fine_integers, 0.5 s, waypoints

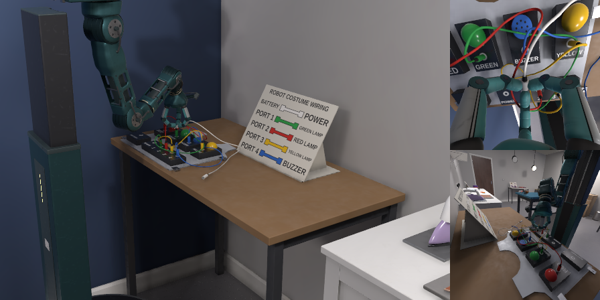R 438 177 106, 4 0 -100, -60 -80 -2, 11, tips 0 -14 136, 12 7 137, -12 7 135. Base. Camera -655 -1921 825, 50 80 -33, 85 -53 0
43827,17675,10603,-29709,9837,-651,1138,0,-1388,13617,1189,686,13669,-1244,718,13543,0,0,0

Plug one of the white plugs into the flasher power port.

41575,23784,5779,-29881,7830,-2163,0,0,-1005,13405,692,388,13254,-851,522,13263,19,0,-3
